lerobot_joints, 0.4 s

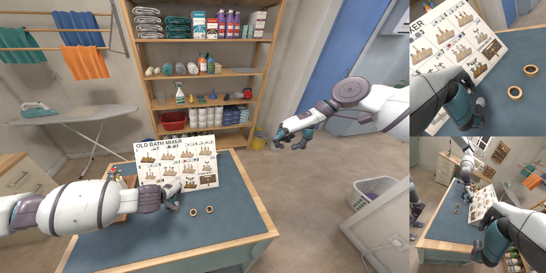R joints 90 90 -76 116 120 -69 -50, 473 -419 343, 0 0 -100, 32 95 0, 13, tips 24 35 134, 26 82 136, 9 54 93. L joints 78 48 -105 126 24 -61 76, 503 62 39, -1 0 -100, -92 39 1, 19, tips 24 -31 133, 25 -86 135, 8 -55 92. Torso joints 562. Base. Camera 123 -16 708, 79 -15 -59, -18 -98 0
{"right_j1.pos": 89.8, "right_j2.pos": 90.3, "right_j3.pos": -76.0, "right_j4.pos": 115.5, "right_j5.pos": 119.6, "right_j6.pos": -69.4, "right_j7.pos": -49.8, "right_grip.pos": 11, "right_thumb_x.pos": 24.5, "right_thumb_y.pos": 34.9, "right_thumb_z.pos": 133.6, "right_index_x.pos": 25.8, "right_index_y.pos": 82.1, "right_index_z.pos": 135.9, "right_middle_x.pos": 8.8, "right_middle_y.pos": 54.3, "right_middle_z.pos": 93.0, "left_j1.pos": 78.2, "left_j2.pos": 47.8, "left_j3.pos": -105.1, "left_j4.pos": 126.0, "left_j5.pos": 23.7, "left_j6.pos": -60.9, "left_j7.pos": 75.9, "left_grip.pos": 16, "left_thumb_x.pos": 23.9, "left_thumb_y.pos": -31.1, "left_thumb_z.pos": 133.3, "left_index_x.pos": 25.3, "left_index_y.pos": -85.7, "left_index_z.pos": 135.4, "left_middle_x.pos": 8.5, "left_middle_y.pos": -54.5, "left_middle_z.pos": 92.5, "t1.pos": 561.6, "forward.pos": 0.0, "left.pos": 0.0, "turn_left.pos": 0.0}

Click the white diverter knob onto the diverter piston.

{"right_j1.pos": 89.8, "right_j2.pos": 90.3, "right_j3.pos": -76.0, "right_j4.pos": 115.6, "right_j5.pos": 119.6, "right_j6.pos": -69.4, "right_j7.pos": -49.8, "right_grip.pos": 11, "right_thumb_x.pos": 24.4, "right_thumb_y.pos": 34.9, "right_thumb_z.pos": 133.6, "right_index_x.pos": 25.7, "right_index_y.pos": 82.6, "right_index_z.pos": 135.8, "right_middle_x.pos": 8.0, "right_middle_y.pos": 54.2, "right_middle_z.pos": 92.7, "left_j1.pos": 76.0, "left_j2.pos": 47.3, "left_j3.pos": -105.3, "left_j4.pos": 124.5, "left_j5.pos": 21.1, "left_j6.pos": -60.1, "left_j7.pos": 76.4, "left_grip.pos": 13, "left_thumb_x.pos": 23.9, "left_thumb_y.pos": -32.3, "left_thumb_z.pos": 133.3, "left_index_x.pos": 25.3, "left_index_y.pos": -84.4, "left_index_z.pos": 135.4, "left_middle_x.pos": 8.5, "left_middle_y.pos": -54.3, "left_middle_z.pos": 91.8, "t1.pos": 561.6, "forward.pos": -0.1, "left.pos": 0.0, "turn_left.pos": 0.0}
